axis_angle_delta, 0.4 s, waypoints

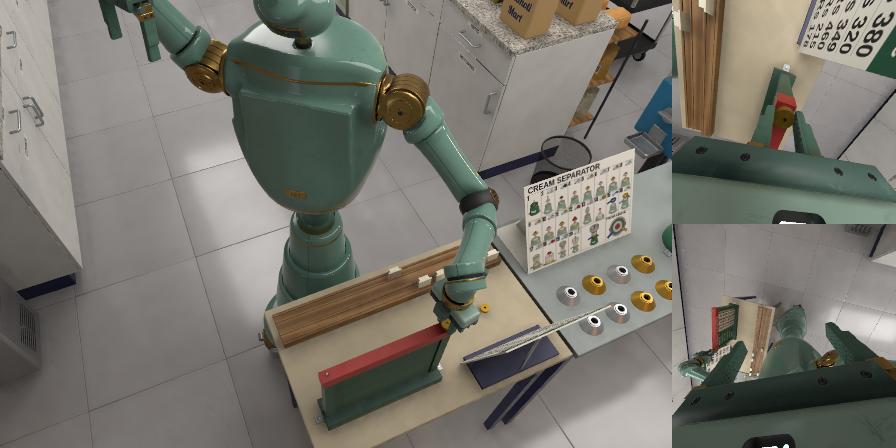R 284 -221 860, 15 -1 -99, -42 -91 -6, 110. L 370 450 298, 0 0 -100, 70 72 0, 26. Base. Camera 944 350 1364, -58 -17 -79, -28 96 0

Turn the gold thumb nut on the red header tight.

right position: 0.0 0.0 0.0
left position: 0.3 0.1 0.2; rotation: 0.01 -0.02 1.00 29.2; gripper: 3.8
base: 0.0 0.0 0.0
